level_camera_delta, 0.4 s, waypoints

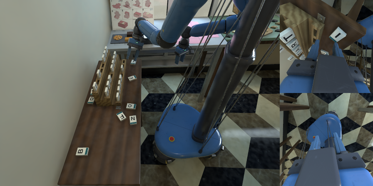R 259 685 946, -7 100 2, 80 4 59, 44. L -87 589 869, -33 82 -46, 91 41 8, 44. Base. Camera 1489, -4 73 68, 100 5 0

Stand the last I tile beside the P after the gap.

R500500500 L511503527489531453500 B500500500
